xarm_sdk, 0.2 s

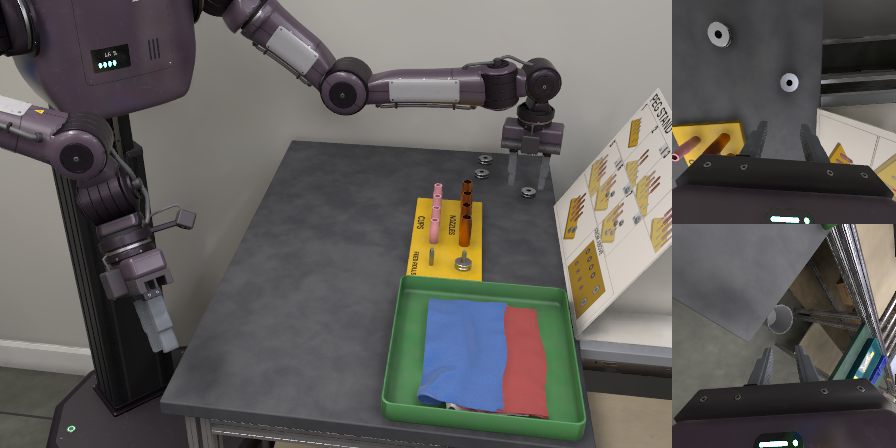R 574 -193 943, 53 0 -85, 85 0 53, 31. L 515 625 895, 0 0 -100, 83 55 0, 47. Base. Camera 1357 -510 1604, -68 53 -51, 62 79 -1
right.set_servo_cartesian([574.3, -192.7, 943.2, 147.9, 0.2, 90.0])
right.set_gripper_position(242)
left.set_servo_cartesian([514.6, 625.4, 894.6, 179.9, 0.3, 123.6])
left.set_gripper_position(360)
base.move(0.0, 0.0, 0.0)

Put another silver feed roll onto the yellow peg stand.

right.set_servo_cartesian([574.3, -192.8, 943.1, 147.9, 0.1, 90.0])
left.set_servo_cartesian([501.9, 647.4, 891.1, 180.2, -0.1, 130.6])
